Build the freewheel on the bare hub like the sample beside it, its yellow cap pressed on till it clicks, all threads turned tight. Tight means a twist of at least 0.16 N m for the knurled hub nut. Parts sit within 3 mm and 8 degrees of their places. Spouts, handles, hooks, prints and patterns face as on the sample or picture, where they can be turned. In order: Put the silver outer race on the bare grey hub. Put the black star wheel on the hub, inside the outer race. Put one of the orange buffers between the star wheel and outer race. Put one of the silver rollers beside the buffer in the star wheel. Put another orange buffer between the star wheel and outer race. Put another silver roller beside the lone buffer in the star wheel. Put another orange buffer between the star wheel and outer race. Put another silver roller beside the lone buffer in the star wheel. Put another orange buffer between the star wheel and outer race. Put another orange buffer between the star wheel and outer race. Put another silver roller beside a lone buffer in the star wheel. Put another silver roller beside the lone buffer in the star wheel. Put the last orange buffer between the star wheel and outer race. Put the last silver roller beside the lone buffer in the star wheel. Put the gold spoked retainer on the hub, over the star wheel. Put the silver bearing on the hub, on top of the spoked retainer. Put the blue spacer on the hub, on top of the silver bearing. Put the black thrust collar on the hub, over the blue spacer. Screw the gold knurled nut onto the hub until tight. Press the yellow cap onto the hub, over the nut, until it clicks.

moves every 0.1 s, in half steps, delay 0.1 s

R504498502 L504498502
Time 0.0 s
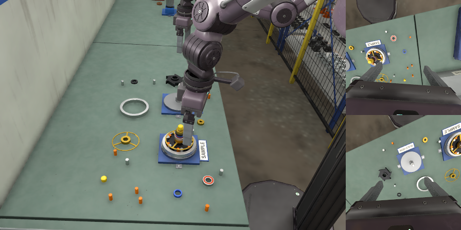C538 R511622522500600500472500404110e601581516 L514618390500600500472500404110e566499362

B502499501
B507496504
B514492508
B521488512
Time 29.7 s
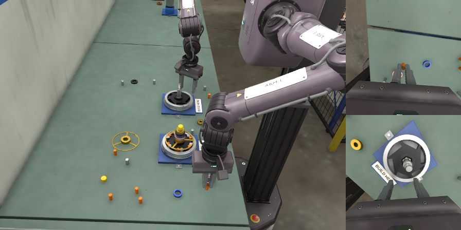C538 R519673518500600500414500551053e512567582 L531673387500600500400500496009e587557371

Le509524498
Le509522498
Le507522499
Le507522499
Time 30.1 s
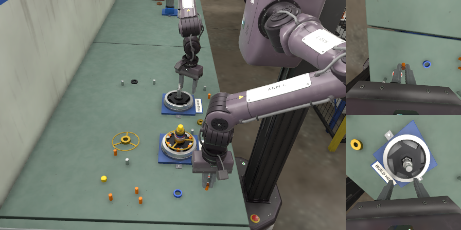C538 R519674518500600500414500551053e512567582 L531673387500600500400500496009e591563371

R510500510500504500476 L503496513500504500500e504522499
R535504534500514500500 L502492547500518500500e490516497
R559510558498522501500 L502490580500532500500
R568512569498524501500e524508555 L502488596500538500500
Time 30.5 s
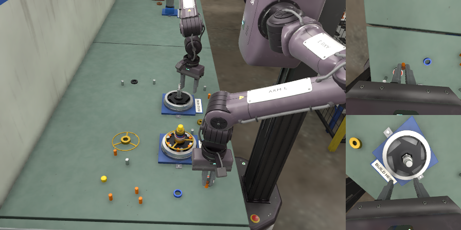C538 R522674521500600501417500555053e513567584 L531672391500600500400500502009e591566370

R566512567500524500500 L503490597500538500500
R563510563500526500500e536520561 L501494594500536500500
R558510554500524500500e546540568 L501494591500536500500
R544512542500518500500e547544560 L501494591500536500500
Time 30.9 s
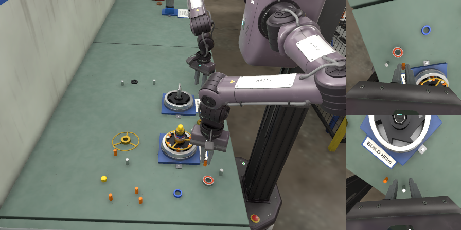C538 R536677536500600500429500570029e520570598 L531671412500600500405500530009e582569369

R529512530500512500500e539536543 L501492594500536500500
R515506516e521516519 L499492595500536500500
Re504504505 L497492592500536500500e393528529
L490494590500536500500
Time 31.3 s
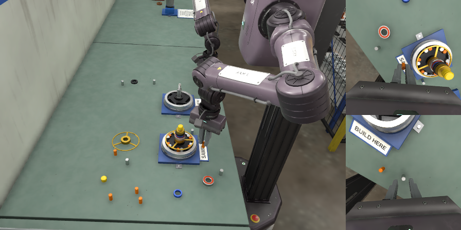C538 R543679542500600500436500577029e528578608 L530669435500600500418500558009e557578373

L484494589500536500500e381520553
L480494590502536499500e383502565
L474492590500538500500e381478579
L470492588500536500500e390462587
